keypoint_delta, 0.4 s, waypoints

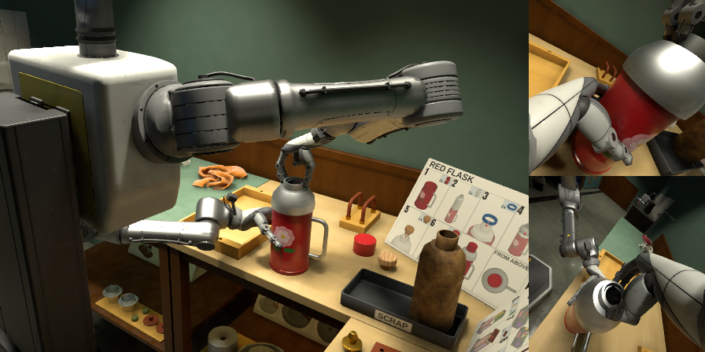R 98 487 1153, 0 100 0, -79 0 61, 48, tips 13 18 134, 26 83 135, 7 82 135, -11 46 60. L 93 651 1157, 82 34 -46, -49 0 -87, 104, tips 9 12 132, 25 -110 134, 7 -111 136, -11 -109 132. Base. Camera 752, 1 38 92, 100 -3 0

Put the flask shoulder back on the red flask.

R501500499503500496497500503t500499500i500502500m500501500r500499500 L500501501507499510494500489t499459501i498537502m498520499r500508501 B500500500
